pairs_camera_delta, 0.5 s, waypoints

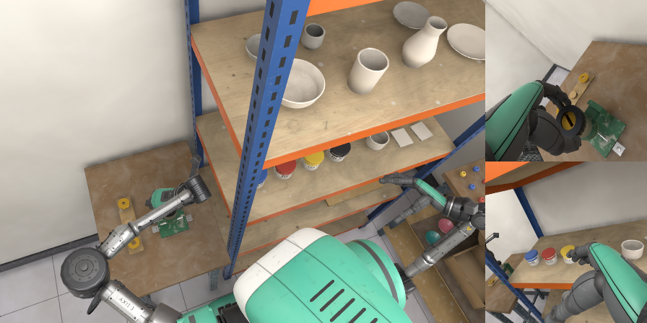R 420 108 1028, -86 34 38, -22 -92 33, 96, tips 15 -12 123, 21 106 124, 4 106 125, -13 107 122, -28 104 102. L -237 140 1140, -8 46 88, 99 10 4, 53, tips 15 -11 124, 24 -79 126, 7 -80 126, -9 -40 66, -21 -39 59. Camera 2058, 8 -47 -88

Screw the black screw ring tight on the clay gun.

R: position x=+1 y=+0 z=+0 thumb thumb_x=+0 thumb_y=+0 thumb_z=+0 index index_x=+0 index_y=+0 index_z=+0 ring ring_x=+0 ring_y=+0 ring_z=+0 | L: position x=+1 y=-1 z=+1 rotation rx=-2.8 ry=+15.9 rz=+30.0 grip=-18 thumb thumb_x=+2 thumb_y=-28 thumb_z=-5 index index_x=-1 index_y=+15 index_z=-2 middle middle_x=-1 middle_y=+17 middle_z=-4 ring ring_x=+0 ring_y=+0 ring_z=-5 little little_x=+1 little_y=-1 little_z=-5
